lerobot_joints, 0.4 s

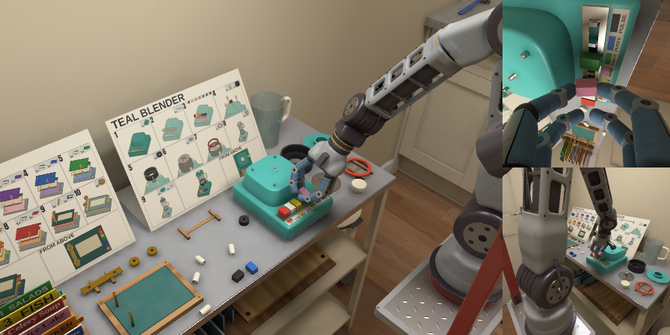R joints -9 5 140 61 26 130, 700 159 110, 27 43 -86, -95 -2 -31, 22, tips 18 -18 147, 18 19 147, -18 11 144, -18 -11 144. Torso joints 314. Base. Camera 139 881 924, 56 -54 -63, -68 -73 2
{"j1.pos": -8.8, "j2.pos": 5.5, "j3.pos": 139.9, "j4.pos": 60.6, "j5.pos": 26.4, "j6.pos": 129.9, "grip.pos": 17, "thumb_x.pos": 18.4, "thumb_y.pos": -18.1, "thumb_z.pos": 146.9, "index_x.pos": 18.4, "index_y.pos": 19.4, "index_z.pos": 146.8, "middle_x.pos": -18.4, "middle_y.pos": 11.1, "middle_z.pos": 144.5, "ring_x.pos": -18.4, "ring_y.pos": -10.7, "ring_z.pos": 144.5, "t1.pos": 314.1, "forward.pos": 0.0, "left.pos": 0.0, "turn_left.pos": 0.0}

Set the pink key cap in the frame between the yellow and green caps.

{"j1.pos": -8.6, "j2.pos": 6.0, "j3.pos": 140.2, "j4.pos": 62.4, "j5.pos": 26.3, "j6.pos": 129.3, "grip.pos": 5, "thumb_x.pos": 18.4, "thumb_y.pos": -11.1, "thumb_z.pos": 144.9, "index_x.pos": 18.4, "index_y.pos": 10.0, "index_z.pos": 143.5, "middle_x.pos": -18.4, "middle_y.pos": 9.3, "middle_z.pos": 144.2, "ring_x.pos": -18.4, "ring_y.pos": -8.9, "ring_z.pos": 144.2, "t1.pos": 314.1, "forward.pos": 0.1, "left.pos": 0.0, "turn_left.pos": 0.0}
